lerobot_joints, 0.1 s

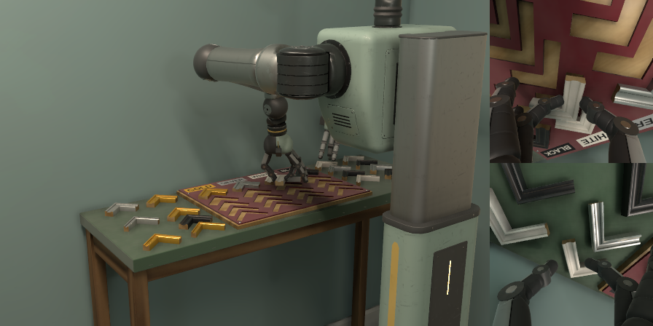R joints 97 41 -122 70 -60 16 -7, 632 -362 48, 6 8 -99, -62 78 3, 37, tips 0 -28 145, 23 102 129, 0 26 146, -23 103 129. L joints 90 8 -107 88 -66 -1 39, 515 -43 50, 4 -12 -99, 65 76 -7, 20, tips 0 20 144, 23 -79 145, 0 -17 146, -23 -78 145. Torso joints 735. Base. Camera -981 1088 636, 80 -53 -28, -56 -83 -1
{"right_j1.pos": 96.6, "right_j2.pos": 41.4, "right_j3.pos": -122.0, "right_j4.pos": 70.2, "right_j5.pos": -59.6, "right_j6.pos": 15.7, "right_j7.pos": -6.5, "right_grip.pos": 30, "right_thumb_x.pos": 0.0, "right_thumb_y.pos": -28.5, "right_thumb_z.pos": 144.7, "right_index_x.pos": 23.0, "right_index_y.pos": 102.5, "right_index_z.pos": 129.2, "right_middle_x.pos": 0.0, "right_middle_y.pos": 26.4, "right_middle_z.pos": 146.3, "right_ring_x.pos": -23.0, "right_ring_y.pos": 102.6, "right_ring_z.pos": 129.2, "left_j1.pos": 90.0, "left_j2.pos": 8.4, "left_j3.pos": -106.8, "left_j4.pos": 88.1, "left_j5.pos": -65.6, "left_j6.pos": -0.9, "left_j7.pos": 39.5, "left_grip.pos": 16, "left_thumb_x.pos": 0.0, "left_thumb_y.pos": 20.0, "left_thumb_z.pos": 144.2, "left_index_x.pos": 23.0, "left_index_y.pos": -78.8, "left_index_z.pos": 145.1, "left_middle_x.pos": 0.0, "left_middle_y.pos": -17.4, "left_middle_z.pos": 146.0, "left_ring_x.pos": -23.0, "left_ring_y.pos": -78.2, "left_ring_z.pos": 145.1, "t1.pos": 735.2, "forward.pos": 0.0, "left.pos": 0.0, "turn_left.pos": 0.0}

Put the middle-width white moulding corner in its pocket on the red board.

{"right_j1.pos": 96.0, "right_j2.pos": 41.3, "right_j3.pos": -122.2, "right_j4.pos": 69.4, "right_j5.pos": -59.0, "right_j6.pos": 15.7, "right_j7.pos": -7.1, "right_grip.pos": 30, "right_thumb_x.pos": 0.0, "right_thumb_y.pos": -28.3, "right_thumb_z.pos": 144.6, "right_index_x.pos": 23.0, "right_index_y.pos": 103.2, "right_index_z.pos": 129.3, "right_middle_x.pos": 0.0, "right_middle_y.pos": 26.3, "right_middle_z.pos": 146.5, "right_ring_x.pos": -23.0, "right_ring_y.pos": 101.8, "right_ring_z.pos": 129.9, "left_j1.pos": 89.4, "left_j2.pos": 7.7, "left_j3.pos": -106.9, "left_j4.pos": 87.0, "left_j5.pos": -65.2, "left_j6.pos": -0.7, "left_j7.pos": 39.1, "left_grip.pos": 4, "left_thumb_x.pos": 0.0, "left_thumb_y.pos": 0.4, "left_thumb_z.pos": 135.7, "left_index_x.pos": 23.0, "left_index_y.pos": -78.4, "left_index_z.pos": 145.3, "left_middle_x.pos": 0.0, "left_middle_y.pos": 13.5, "left_middle_z.pos": 131.0, "left_ring_x.pos": -23.0, "left_ring_y.pos": -77.8, "left_ring_z.pos": 145.3, "t1.pos": 735.3, "forward.pos": 0.1, "left.pos": 0.0, "turn_left.pos": 0.0}
